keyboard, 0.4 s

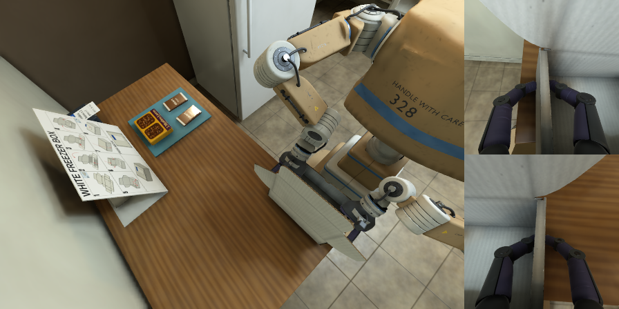R 96 731 234, -47 75 -47, -68 4 74, 4, tips 0 -11 145, 0 10 146. L 242 721 72, -60 70 -38, -66 -16 73, 16, tips 0 19 145, 0 -14 144. Base. Camera 1574, -7 89 45, 100 8 0

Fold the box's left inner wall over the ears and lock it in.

R> x4 L> s1 x16 thumb 0 -6 -3 index 0 7 -4
